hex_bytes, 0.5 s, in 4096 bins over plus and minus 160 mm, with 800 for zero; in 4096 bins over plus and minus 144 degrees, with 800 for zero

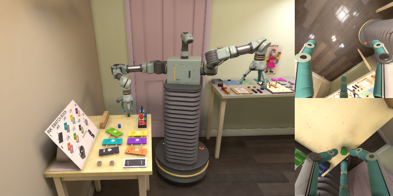R -181 726 1443, 0 100 0, -22 0 97, 35, tips 0 -26 147, 22 13 147, -22 13 146. L 674 441 1217, 0 100 0, -97 0 25, 142, tips 0 82 147, 71 -41 147, -71 -41 147. Base. Camera 777, -1 39 92, 100 4 0

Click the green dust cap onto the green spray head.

8007F78E3800800800C7980080F8007F17EC8028117F5809800800800800800800000800800800800800800800800800800800800
